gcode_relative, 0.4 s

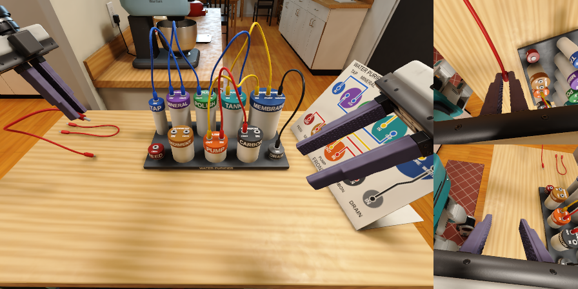R 355 -142 283, 5 72 -70, 100 -6 1, 56. L 538 321 250, -7 -38 -92, 98 -19 0, 13. Base. Head 0 43. Camera 153 0 508, 73 0 -68, 0 -100 0

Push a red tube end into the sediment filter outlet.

T2 G91 G1 X-41.8 Y-17.7 Z35.8 A8.2 B-1.9 C-20.4 S0.0
